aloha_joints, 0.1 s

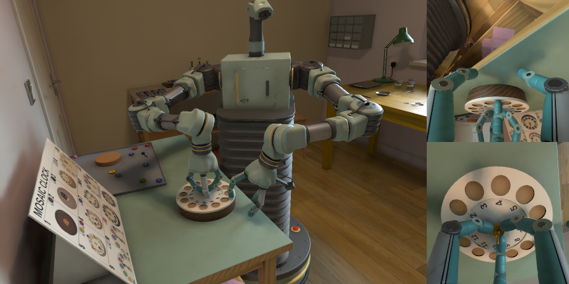R joints 78 29 -80 97 -139 117 134, 510 -123 839, 0 1 -100, 29 96 0, 19, tips 0 -17 131, 17 3 132, -12 14 131. L joints 79 25 -86 90 -110 80 65, 523 10 830, -2 -42 -91, 90 39 -21, 80, tips 0 48 147, 42 -24 147, -42 -24 147. Torso joints 296. Base. Camera 1308 112 1368, -89 -22 -39, -21 97 -6
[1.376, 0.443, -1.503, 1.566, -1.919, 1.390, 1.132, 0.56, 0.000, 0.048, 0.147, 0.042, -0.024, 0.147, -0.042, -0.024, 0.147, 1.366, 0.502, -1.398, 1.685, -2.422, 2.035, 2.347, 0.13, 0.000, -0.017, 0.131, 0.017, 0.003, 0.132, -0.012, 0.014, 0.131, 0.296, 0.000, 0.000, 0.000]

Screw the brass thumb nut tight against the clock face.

[1.377, 0.436, -1.515, 1.560, -1.925, 1.397, 1.131, 0.46, 0.000, 0.048, 0.146, 0.041, -0.024, 0.147, -0.034, -0.023, 0.147, 1.361, 0.499, -1.397, 1.678, -2.426, 2.034, 2.360, 0.12, 0.000, -0.018, 0.131, 0.018, 0.003, 0.132, -0.012, 0.014, 0.131, 0.296, 0.000, 0.000, 0.000]
